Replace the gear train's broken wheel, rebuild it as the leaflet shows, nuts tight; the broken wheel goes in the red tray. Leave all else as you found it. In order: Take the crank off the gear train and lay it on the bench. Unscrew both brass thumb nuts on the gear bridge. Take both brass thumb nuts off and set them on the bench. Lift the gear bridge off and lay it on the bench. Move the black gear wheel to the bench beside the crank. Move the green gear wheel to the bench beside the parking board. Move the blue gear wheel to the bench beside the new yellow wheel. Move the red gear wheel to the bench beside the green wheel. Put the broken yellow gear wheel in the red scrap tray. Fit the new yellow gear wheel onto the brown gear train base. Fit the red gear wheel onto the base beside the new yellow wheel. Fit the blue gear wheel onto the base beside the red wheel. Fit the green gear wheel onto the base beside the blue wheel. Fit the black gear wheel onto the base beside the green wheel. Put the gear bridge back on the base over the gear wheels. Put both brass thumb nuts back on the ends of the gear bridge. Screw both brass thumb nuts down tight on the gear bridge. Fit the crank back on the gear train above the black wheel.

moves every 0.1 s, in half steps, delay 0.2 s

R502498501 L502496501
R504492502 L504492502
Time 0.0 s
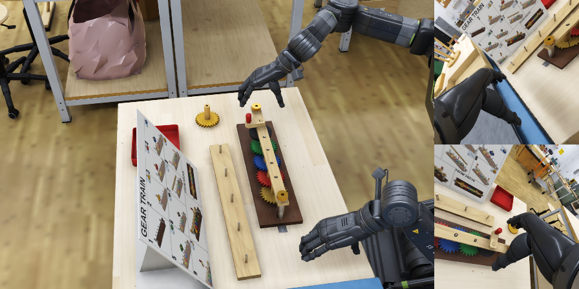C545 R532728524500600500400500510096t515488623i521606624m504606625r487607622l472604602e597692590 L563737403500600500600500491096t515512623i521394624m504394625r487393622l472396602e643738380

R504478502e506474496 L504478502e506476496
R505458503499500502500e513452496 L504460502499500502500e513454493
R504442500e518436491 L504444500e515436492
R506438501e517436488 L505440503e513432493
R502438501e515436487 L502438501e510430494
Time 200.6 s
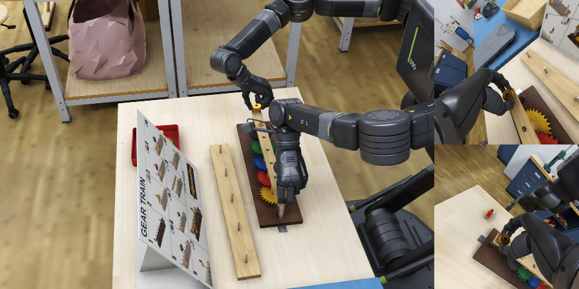C545 R530746543499600500600501504022t515529624i524565625m507566625r490540561l479540554e563676584 L541746451500600501513499599021t517471624i523436624m506435624r490460561l479460555e586663417

R504498497500628500500t502516495i499493498m499492497l500501498 L502498496500630500500t498481494r500499497l500499498e565492410
R502498496500628500500t501514496i499494499m500493498r500501498e552490611 L502498496502630501500e583518401
R502498496500628500500t502517495i499494498r500501498l500501499 L503498495502630501500r500499498l500499498
R502500496499624502500t502519494i499492498m500492497l500501499e557474591 L503498495501626503500
R502500496499606502500t501515496i499495499m500494498r499501499 L503498495501608503500
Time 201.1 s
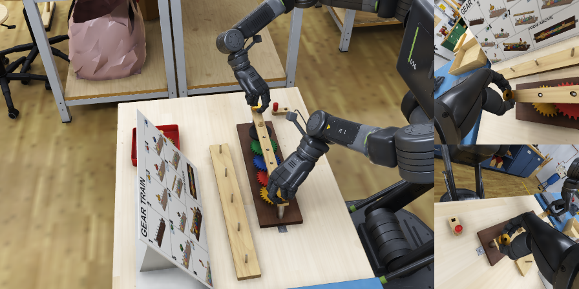C545 R530746543500600501551501414022t515528624i524565625m506565625r490541557l479541552e573674609 L541746452502600501593498536021t517471624i523436624m506435624r490459558l478459552e602661396

R502500496499588502500t502517495i499494498m500493497r499502499 L502498496501588503500t497482494r500499499
R499500497499578502500t502519494i498493498m500492497e522460524 L502500496502578501500
R499500497499566502500t503522493i498492498m500491497 L502500496502568501500
R499500497500554500500e502448496 L500498496502554501500t497483495i500507498r499499499e485454526
R498500499500542500500 L498498495499542502500e493486510
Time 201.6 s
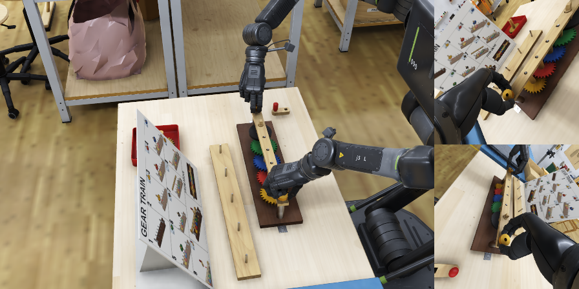C545 R530746543500600501472501404021t514528624i524564625m506565625r490543556l478542551e581665620 L542746451501600500590499456020t516470624i523435625m506434625r490458556l479458551e608654393

R498500499502538501500 L497498496499538502500
R498500499502538501500e496466487 L497498496500538500500e517562470
R501500498502538501500e498492495 L500498496502538501500
R501500498500540500500e506522514 L500498496502540501500
R501502498502552501500e507554521 L499498497500552500500e506530492
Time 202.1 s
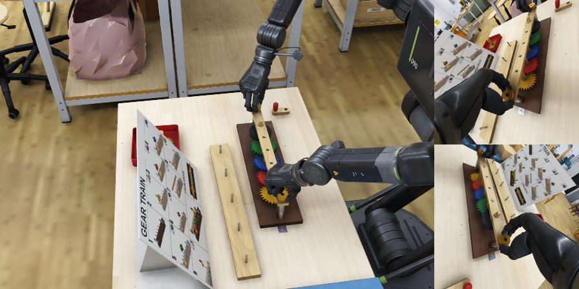C545 R530746543501600500438500421021t514528624i523564625m507565625r490543556l478542551e581657618 L542746451501600500567499426020t516471624i524436624m507434625r490457556l478458551e610660391

R498502499502566501500e507580521 L499498497500568500500e490562502
R497500501502580501500t506521493e500584509 L499498497500580500500
R497500501502596501500 L498498495502594501500
R497500501502614501500 L499500497502612501500e437536556
R497500501502624501500 L499500497502624501500
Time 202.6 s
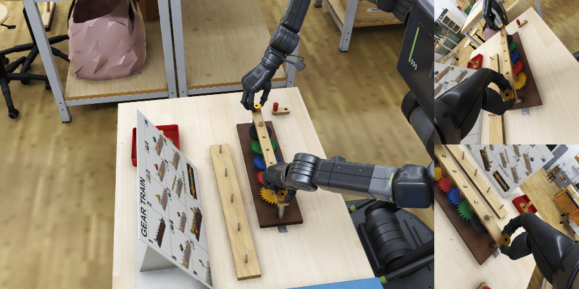C545 R530746542501600499409501459021t514529624i523564625m507565625r490543556l478542551e581671621 L542746451501600499524499403020t516470624i524436624m507434625r490457556l478458551e606672392

R497500501504630502500e437528406 L498498499500630500500e416518592
R497500501504630500500e438516395 L500498500500630500500
R499500502504630500500 L500498500498630499500
R500498500503628499500e458516401 L500498500498628499500e441498596
R502500501503630499500e462486401 L502498501498630499500
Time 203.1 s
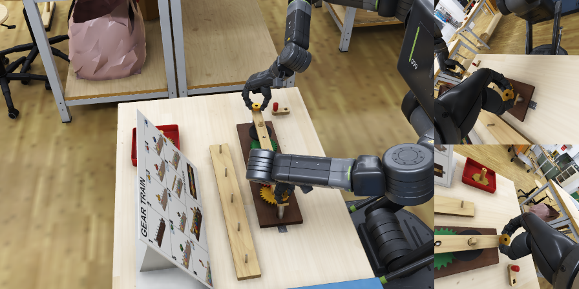C545 R530746542500600498418501558021t515529624i523564625m507565625r490543556l478542551e568677600 L542746451499600500429499430020t515470624i524436624m507434625r490457556l478458551e588677412

R502500501503628499500e469450402 L502498501498628499500
R502498501503628499500e476442405 L504498502498628499500
R502498501503596499500e487464436 L504498502498594499500
R502498501501550498500 L504498502498550499500
hold
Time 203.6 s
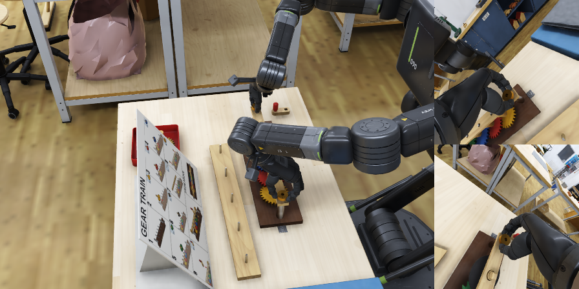C545 R530746542499600499510501600021t515529624i523564625m507565625r490543556l478542551e562669580 L541746451499600500404499527020t514471624i524437624m507434625r490457556l478458551e581673426

L504498500t500482494
Rt503519494i499492497m499491496
Rt502511497i500495498m499495498 Lt500488497i499503499m500507498
Rt500503500i500499500m500499500 Lt500497500i500501500m500501500
Rt500499500i500501500m501501500 Lt500501500i500499500m500499500
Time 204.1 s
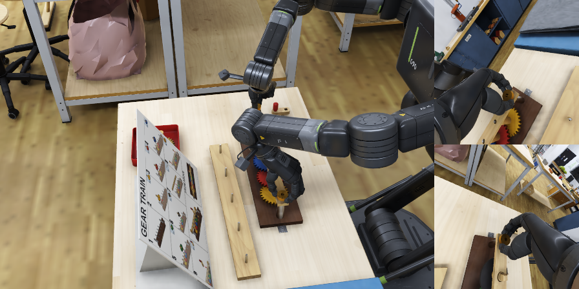C545 R530746542500600500522500598021t515529624i523564625m506565625r490543556l478542551e562669579 L541746451499600500408499539021t515471624i524437624m507434625r490457556l478458551e581673426

Rt500499500i499501500m501501500 Lt500501500i500498500m500498500
R502498501500486500500t500499500i499502500m500502500 L502498501500486500500t500501500i500497500m500497500
R502498501500444500500t500498500i500503500m500503500 L502498501500444500500t500501500i500497500m500497500
R502498501500402500500t500495500i500506500m500506500r500499502l500499501e508468533 L503498499500400500500t500505499i500495500m500496500r500501502l500501502e509520478
R503498499500378500500t500494500m500504500r501496503l500498505 L503498499500376500500t500505500i500496501r501503503l500501504
R503496499500372500500t500496500r500499505l500499504e519462561 L503498499500372500500i500496501r500502506l500501503
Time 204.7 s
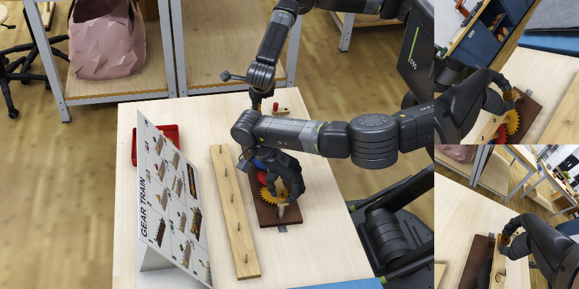C545 R530746543500600499500501600028t516525624i523568625m507569625r490543556l478542551e563667582 L541746451499600499401499517027t515474625i524433624m507431625r490458556l478458551e582675424

R503498499500374500500t500499500r500499504l501498504e526464573 L503498499502372501500t500501500m500499500r500501504l501501505e539508421
R502498501500374500500r500501505l501499504 L502498501502372501500
R502498501498374499500r500499505l501499504e545494603 L502496501502372501500i500499500r500500502l501501504e566494403
R502498501498376499500l500501503e555518614 L499496502501374503500r500500502
R501500503498376499500r500500502l500500501 L495496502501374503500m498506499r500500502
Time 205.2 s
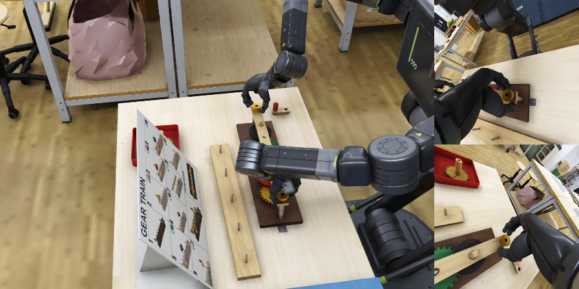C545 R530746542501600500412501547036t515521624i523572625m507572625r490541563l479539557e569660601 L542746451501600499438499422037t515479624i524429625m508424626r490460562l479460557e593677405

R498500504497382501500r500500501l500500501 L487496503500378504500m495509498r500500502l500500501
R496500503497396501500 L481496502502392505500m493510498r500500502e560470447
R492502503498414499500 L473496500501406507500m491511498e541462467
R490504502499422497500 L464496496500412509500m490512497e528450480
R488502501498436499500 L458496490497424510500
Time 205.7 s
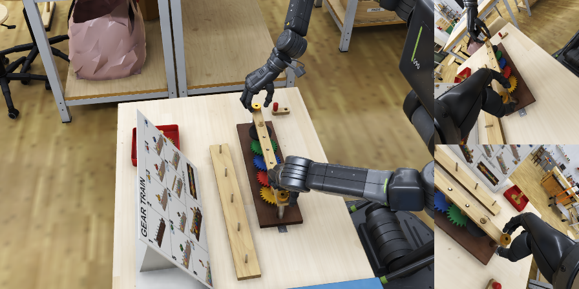C545 R532745542500600501411500454036t515521624i523572625m507573625r490540566l478539560e580659617 L547746452505600500525498403037t515478624i524429625m514423626r490460565l479461559e609671390

R487502498498450499500e496458480 L454494484496438512500m488510498
R493504496501518498500e506516514 L491504496501508498500 B500500500
L532516512m498502500
Ri501503501 Lm501496501
Lm502495501
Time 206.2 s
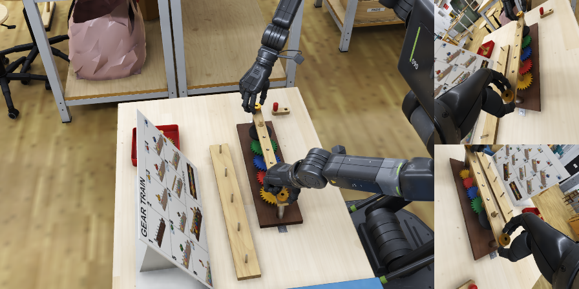C545 R530746542503600501430502428035t515521624i523569624m507572625r490540566l478539560e580654616 L543746453505600501554498416032t515478624i523430625m502434624r490460566l479461560e610667389

Ri501503501 Li500498500m502496501
R500498500 L504502500m502497501
R496496498501500503500 L503494499m502496502
R498492499e505516512 L501486498498502504500i500500501
R500492500 L494478495496502509500i500501500m502496502
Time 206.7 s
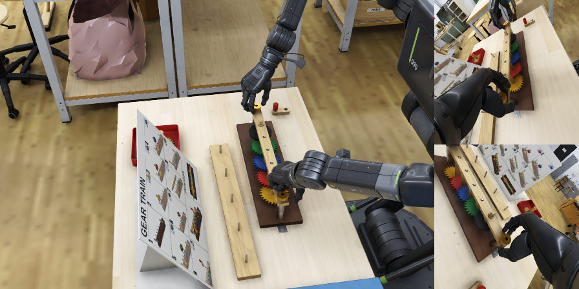C545 R531746543501600501424501435036t515521624i524572626m507572625r490540566l478539560e580656617 L547746453506600501550498413035t515478624i523427625m505430624r490460566l479461560e611667389

R504492502499494502500i499499500 L490478493496494512500i500501500m501499500
R504494502500478500500 L492486494496478507500m500501500
R502496501500464500500 L494494495498464504500
R500498500500458500500e494482486 L493496496499460502500
R500498500500460500500e501518507 L493498496500458500500
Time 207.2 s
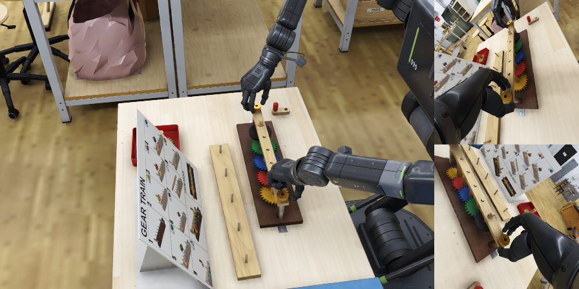C545 R531745543500600501430501429036t515521624i523572626m507572625r490540566l478539560e581654617 L545743452501600499557499418036t515478624i523428625m506427626r490460566l479461560e613662388

R502498501498458499500 L495498497500458500500e497482505
R502498501498452499500 L500498500500452500500m500501499e504508496
R502498501497444501500 L502498501500446500500e510538485
R504496497499442502500e501538507 L500498500500444500500e509550487
R503496499499438502500e490548493 L499498497500440500500e502558492
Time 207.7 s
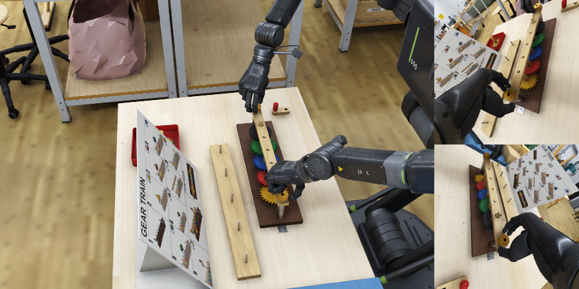C545 R530745543500600501465501406036t515521624i523572626m507572625r490540566l478539560e581663620 L543743451501600499586498449035t515478624i523428625m506428625r490460566l479461560e613660388

R503498499500420500500 L501498498500420500500e490562502
R502500501501402498500 L501498498499400502500
R500498500498390499500e452534431 L499498502499388502500
R500498500498386499500 L499498502499386502500
R500498500500384500500e446512402 L501498503498384499500
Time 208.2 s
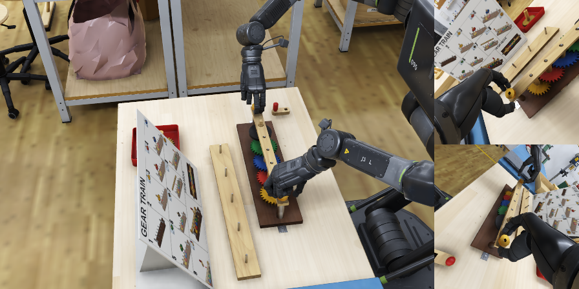C545 R530745543499600500525501403036t515521624i523572626m507572625r490540566l478539560e575674612 L543743451502600500600498507035t515478624i523428625m506428625r490460566l479461560e609672390

R503498499502384501500 L504500500498384499500e424510576
R502496501502386501500 L504498500498386499500
R502496501502386501500 L504498502498386499500e439508577
R502498501502384501500 L505500503499384497500e442488581
R500498500502386501500 L504500502499386497500e446458582
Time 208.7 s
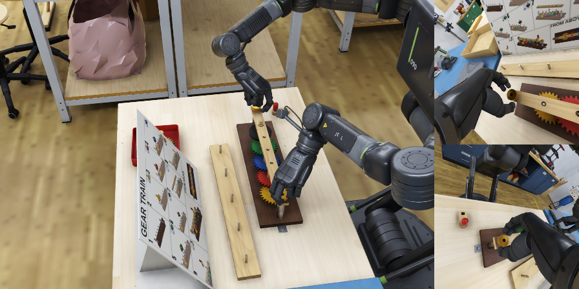C545 R530745543500600498594499465036t515521624i523572626m507572625r490540566l478539560e564677589 L543743451500600502550499586035t515478624i523428625m506428625r490460566l479461560e592676407

R499498502503386504500e487482440 L502496501499386497500e454442578
R501498503503390504500 L502496501498392499500e465454570
R501498503504426502500 L501500503500428500500
L502512501500468500500e489502521
R500502500502494501500 L502516501e495508511
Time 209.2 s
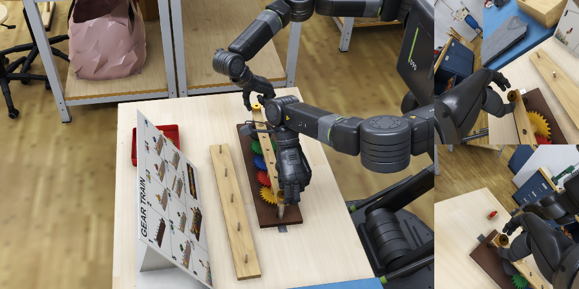C545 R530745543500600498584500555036t515521624i523572626m507572625r490540566l478539560e562673577 L543743451499600501461499592035t515478624i523428625m506428625r490460566l479461560e583667422

R500502500 L500514500e496506509
L502508501
hold
hold
hold
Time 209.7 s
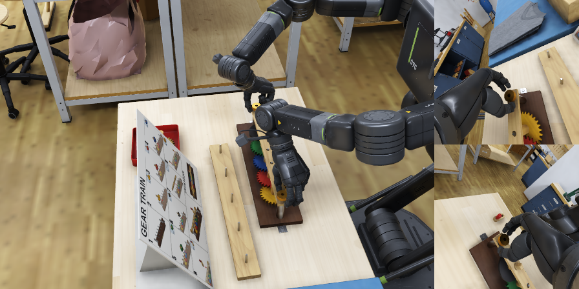C545 R530746543500600500580500560036t515521624i523572626m507572625r490540566l478539560e562673577 L543746451499600501455499589035t515478624i523428625m506428625r490460566l479461560e582668424

R500498500t500506500i500493500m500494500 L498500499t500496500i500505500m500505500
Rt500511500i500489500m500489500 L494498499499500497500t500490500i500511500m500510500
R501498498t500504499i500497499m500498499 L494498499t500494500i500506500m500505500
R501498498502500501500t500510497i500496498m500497498r500500498l501501498 L498498499498500499500t501494499i500500499m500500499l500500499
Rt501517495i499493497m499494497r500500497 Lt503488496i499502498m500502498r500500498l500500497
R503498499500508500500t502520494i499490497m499491497l501500497 L501500498500508500500t504481494i499507497m500506497r500500497l501500497
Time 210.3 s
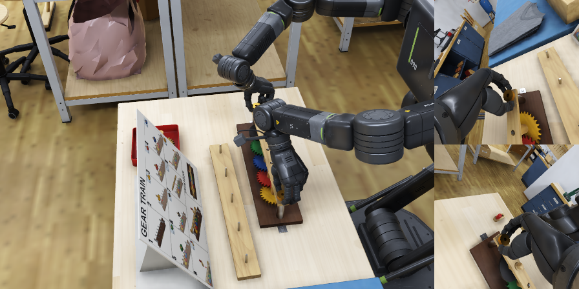C545 R530746543500600500580500560025t515526624i524566626m507567625r490540566l478539560e562674576 L542746451500600501455500589025t513474624i524435626m506435625r490460566l479461560e582668425

R503496499499548502500r500500497l500500497 L501498498500548500500
R504496500499592502500i499490497m500491497r500500497e502516523 L502498496500592500500t503481495i499508499m500508498r500500497l501499498e512470472
R503496499500620500500t501519494r500500497l500500498 L502498496499620502500t501482495i499507499r500500497l501499498
R503496499500626500500r500500497l501501498e514512565 L503498495499628502500l500500498e531460446
R503498499500628500500 L502498496500630500500r500500497l500500498
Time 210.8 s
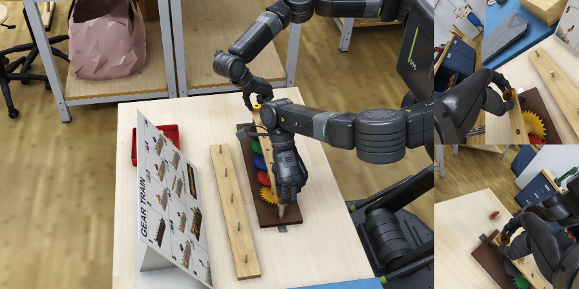C545 R530746543500600500597500524021t515529624i524565625m506565624r490540561l479540555e562676581 L541746451501600500492500600021t516472623i523436624m506435624r490460562l479460556e584664420

R504496497500628500500t502519494i498491498r500501497l500501498e531500600 L504498497500630500500t499481494l500500498
R504498497500626500500 L504498497500628500500e567502406
R502498496499628502500 L504498497500630500500r500499498l500499498e580522397
R502498496499626502500t503519494r499501499l500501498 L502500496502628501500
R502498496499626502500e558478594 L503498495502628501500
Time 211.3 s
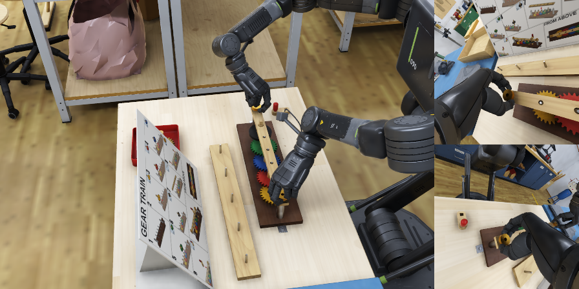C545 R530746543500600501568501427021t514528624i524564625m507565624r490541557l479541553e570676604 L542746451501600500584499555021t516472624i523436625m506435624r490460559l479460553e598661401

R502498496500610500500 L503498495501612503500t498482494r500499499l500499499
R501498498498592499500t503520494r500502499 L502500496502594501500e528468485
R501498498499582502500 L503500499502584501500e504444511
R501498498499566502500 L503498499502568501500t497483495i500511497r499499499
R501498498499548502500e502452496 L504498500502550501500e486448529
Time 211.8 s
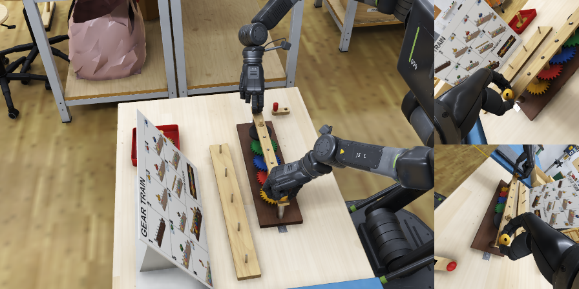C545 R530746543501600501482501402021t515528624i524564625m506565624r490542556l478542551e581668620 L542746451501600499594499466023t516471624i522432626m507435624r490459557l478458551e608655393

R501498498500538500500 L505498503502538501500t498485495i500515496m500504498r499498499e490482515
R501498498502534501500e495456484 L505498507502534501500t502484495i500514497m500504498
R501498498502532501500e494474486 L507498508500536500500
R501498498502532501500e497492496 L509498509501538498500e523578462
R500498500502532501500e500512504 L511498510501538498500e517576466
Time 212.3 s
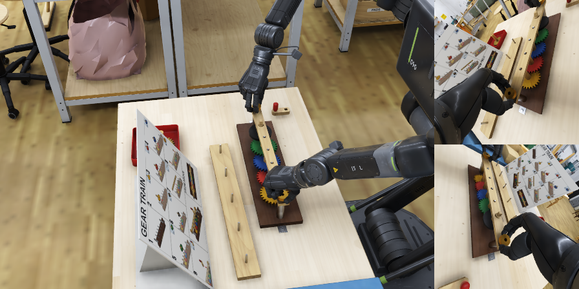C545 R530746543501600500446500416021t514528624i524563625m506564624r490543556l478542551e581658619 L541746450499600499575500434021t516470623i521429626m506439623r490457556l478458551e608653394

R500498500500538500500t505521493i499493498e504530511 L513498509501540498500e516576477
R500500500502554501500e506558519 L514498512502558496500e506582487
R500498500502570501500e502580514 L516498512502574496500i502514496e492578503
R499498502501584503500e494578499 L519498512503588495500t500483495i503517496m500503500e472560520
R501498503501600503500 L525498512501606494500t502488496e447542543
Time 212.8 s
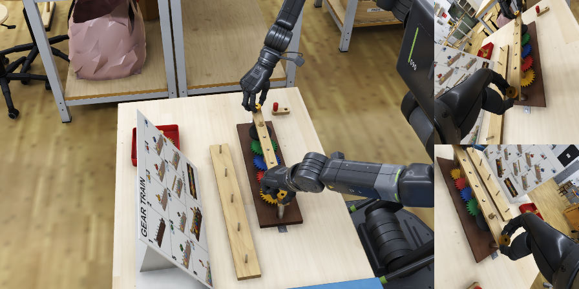C545 R530746542502600500420501440021t514528624i523562625m506564624r490543556l478542551e582667622 L539746449498600499548500412016t516466622i519429626m506441622r490457556l478458551e610671389

R501498503503616504500 L530498512499624493500e424534567
R501496503504626502500 L537500512500634491500t502494498i504517496m500503500e419526582
R501496503504630502500t507522493i499495498 L538502505499636493500i503513497m500502500e418520593
R501496503504632500500e439522394 L523504494498636495500t508493498i500514496e421510604
R501496503504630500500 L517504488496634494500e429498606
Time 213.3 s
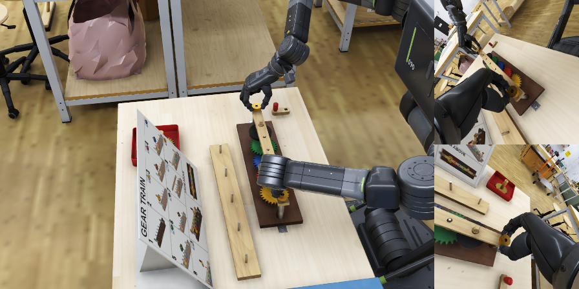C545 R530746542501600498403501525021t514528624i524563625m507565624r490543556l478542551e573676609 L539746452497600500460499408003t507457620i522434626m506444622r490457556l478458551e594678404

R502496501504630500500t508520494i497492497m499491496e457500398 L512504484496632496500t510494499i500511497m500499500e445492598
R498496495503630499500e462466396 L511504483495630497500t510494500i500509498m500496502e457492581
R498496495503630499500t511520494i498490497m500495498e469436397 L510504480495630497500t507495499i500508498m501492503e471488562
R494494495504622502500t514519494i498489497m500499500e478444413 L507504481496624498500t505494499i500508498e480484544
R489492495503580504500e489470445 L502504483496582498500t507494499m500497501
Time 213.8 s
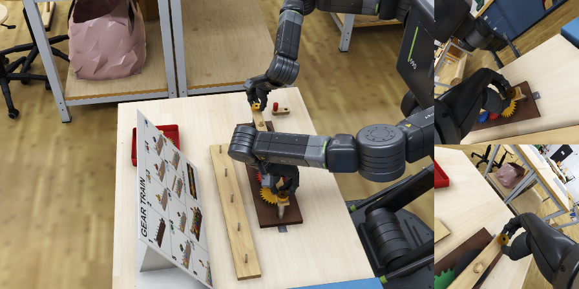C545 R531747543501600499476501597016t509531623i523565625m506559622r490543556l478542551e563673585 L541746453499600502400499492013t509467623i524433626m506444623r490457556l478458551e582676424

R488494496501536503500t510516495i498489497m500497499e497488479 Lt505494499m501494503
R487494498499510502500t510515496i499488497m500496500 L498500486496508500500t505490497m500501500
Lt507484496i499508498m500504498
R487494500t511514496i499487497m500497500 Lm500505498
Rt511511497i499489497m500499500r500500501l500500501 Lt504492498i499504499m500502499
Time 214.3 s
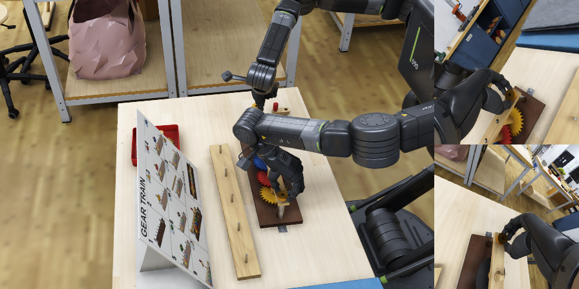C545 R532746543501600500522499598008t505537621i523565625m506557622r490543556l478542551e562669578 L542746452500600501408500539017t509470624i524435626m506441624r490457556l478458551e581674427

Rt511500501i500497499m500507502r500499502l501499503 Lt500501500i500501500m500499500
Rt510488503i500506500m500515503r500499505l501498507 Lt500502500i500499500m500498500
Rt510484503i500508500m500516503r500498505l500498505 L496502489t501502500i500498500m500498500
R487490498t512484502i500508500l500499503 L496498489t502502500i500497499m500497500
R492486498499500502500t507490500r500500502l500500502 L496492489497500501500t502502500i500497500m500497500
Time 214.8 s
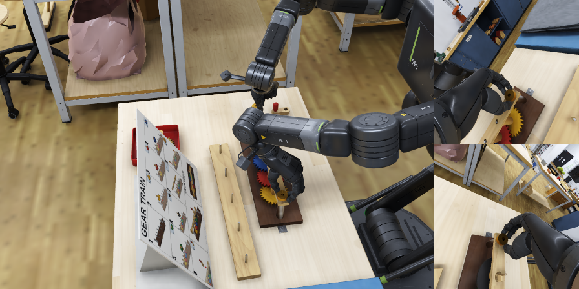C545 R530746543500600500523500597032t513524624i524571626m506571625r490541561l478540557e562669578 L542746452500600501408500539022t507472624i524433626m506438624r490457556l478458551e581674427

R495478497499490502500t502497500i500501500r500500502 L497484487496490500500t504508501i500492500m501490501r500502504l500501503
R499474497499470502500t499501500r500500502 L498476490497470501500t506509501i500494500m501489501r500501504
R503478499497440501500r500500502l500500501 L502478496499442502500t506507500i500496499m501491500r500502507l501502506
R504486502498412499500r500500502e510464538 L503484499499412502500t503502500m500497500r500500504l500501503e510510476
R503494504500392500500e514462547 L504492502500390500500t501499500i500501500m500501500r500500503l500500503e517512462
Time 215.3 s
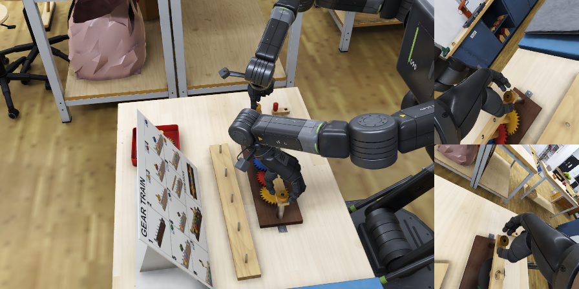C545 R529742542499600499503501600039t516519624i524573626m506573626r490541564l478540558e562665581 L541743450500600499402500521040t513481625i524426626m506425625r490459560l478459554e581674425

R501498503500382500500r500499501l501500501 L502496501500382500500r500500502l500500502e525512445
R502498501500382500500r500499501 L503498499500382500500r500500502
R503498499500382500500e532476579 L503498499500382500500r500500502e551504416
R503498499500382500500 L503496499502380501500l501500501
R503498499498382499500e548508600 L502496501502380501500r500501501e573492407
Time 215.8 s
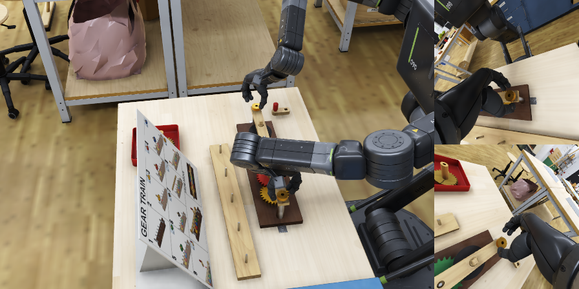C545 R529741542501600499420501560038t515520624i524573626m506573626r490540566l479540560e568657596 L541743450501600498427500432038t514480625i524427626m506426625r490459564l478460558e589676411

R502498501498382499500 L503498499502380501500
R501498503497382501500 L502498501501380503500t501500500r500501501l500501501e577478422
R500498504497406501500 L504496502501406503500
R499496502497448501500 L504496502504448502500
L502498501504484502500
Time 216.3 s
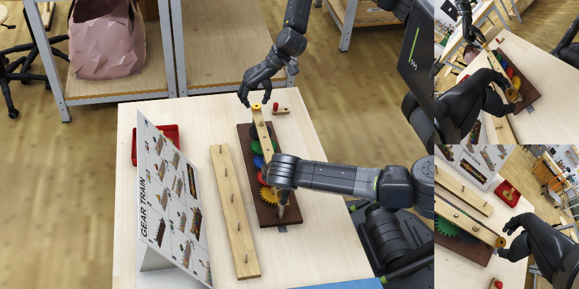C545 R529741542501600500405501469038t515520624i524573626m506573626r490540566l479540560e579658616 L541742450502600500514500401038t515480625i524427626m506426625r490460566l478461560e606672392

L500500500
R499500502
hold
hold
R509504500501500503500 L504500504496500503500
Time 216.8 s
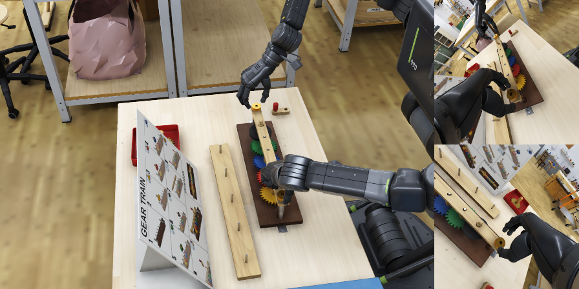C545 R529741542501600500407501462038t515520624i524573626m506573626r490540566l479540560e580658617 L541742450501600502521501402038t515480625i524427626m506426625r490460566l478461560e608672391

R513510502 L505502507
R511514501e501522507 L505508507496500503500
R504514502e499526506 L503510504
R502516501 L502514501
R502512501 L501512498
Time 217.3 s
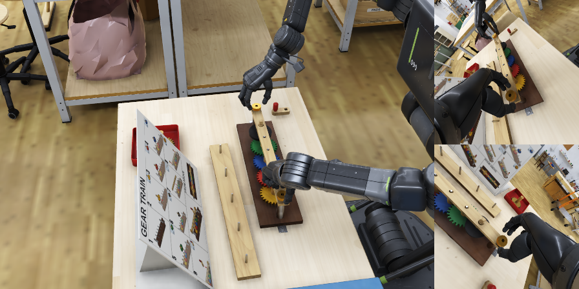C545 R530744543500600500407500462038t515520624i524573626m506573626r490540566l479540560e580661618 L542744451500600499521500402038t515480625i524427626m506426625r490460566l478461560e608672391

R503508499 L503508499
L502502501
hold
hold
hold
Rt500505500i500494500m500494500 Lt500494500i500506500m500506500
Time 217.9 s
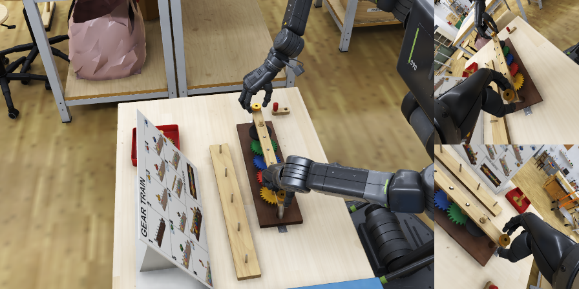C545 R530746542500600500407500462038t515520624i524573626m506573626r490540566l479540560e580663618 L542746451500600499521500402038t515480625i524427626m506426625r490460566l478461560e608673391

Rt500511500i500488500m500488500 Lt500488500i500512500m500511500
Rt500512500 Lt500493500i500506500m500506500
Rt500504500 Lt500493499i500504499m500503499r500500499l501500499
Rt500503499i499497499m500496498 Lt501488496i499505497m500504497r500500497l501500497
Rt501511496i499494497m500492496r500500498l500500498 Lt501482494i499509497m499508496
Rt502520494i498490497m500489495r500500497 Lr500500497
